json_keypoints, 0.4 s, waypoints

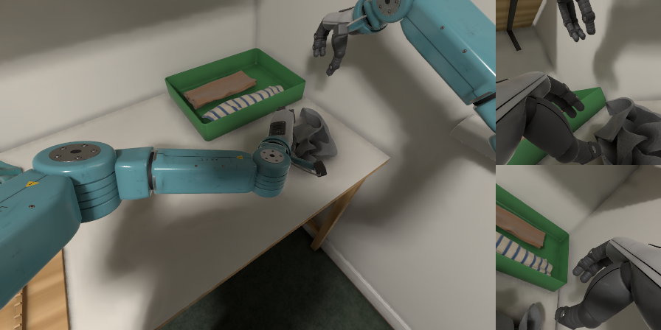R 709 -181 233, 17 4 -99, 95 25 17, 52, tips 15 14 124, 21 80 125, 4 80 126. L 604 -109 96, 53 -35 -78, -84 -8 -54, 51, tips 15 -14 124, 21 -79 125, 4 -80 126. Base. Head 0 52. Camera 166 0 520, 62 0 -78, 0 -100 0
{"right": {"points": [688.9, -185.7, 350.8, 674.7, -190.2, 226.5, 742.9, -172.1, 238.6], "thumb": [15.2, 13.6, 124.4], "index": [21.0, 80.3, 125.2], "middle": [3.8, 80.2, 125.5]}, "left": {"points": [540.4, -67.9, 189.3, 574.1, -112.0, 77.3, 633.5, -106.7, 115.3], "thumb": [14.7, -13.8, 124.4], "index": [21.3, -79.3, 125.3], "middle": [3.7, -79.8, 125.6]}, "base": [0.0, 0.0, 0.000], "head": [0.000, 0.901]}

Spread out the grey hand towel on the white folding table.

{"right": {"points": [687.1, -185.9, 350.8, 672.8, -190.2, 226.5, 740.8, -172.1, 238.6], "thumb": [15.3, 13.4, 124.4], "index": [21.3, 80.1, 125.2], "middle": [3.7, 80.0, 125.5]}, "left": {"points": [535.6, -80.2, 179.6, 572.7, -127.8, 70.0, 630.9, -122.9, 110.6], "thumb": [14.4, -13.2, 124.4], "index": [21.3, -78.9, 125.3]}, "base": [0.1, 0.3, 0.000], "head": [0.000, 0.909]}
